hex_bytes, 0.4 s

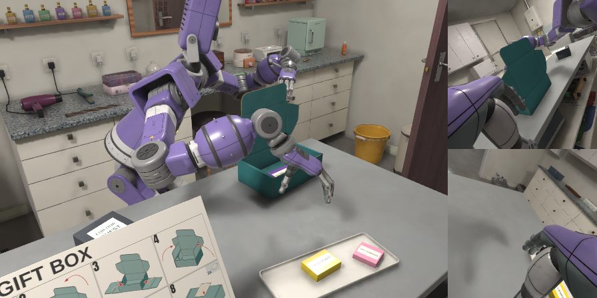R 198 525 806, 0 100 1, 98 0 -22, 96, tips 15 -11 123, 21 104 124, 4 105 125, -13 105 122. L 219 470 1411, -17 92 -35, 8 37 93, 51, tips 15 -14 125, 21 -80 125, 4 -80 125, -13 -80 122. Base. Camera 1467, -1 44 90, 100 3 0

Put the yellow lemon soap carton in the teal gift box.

4FD8F9860805807B98000800800800800800800800800800800800800800800800800800800782800800800800800800800800800800800800800800800
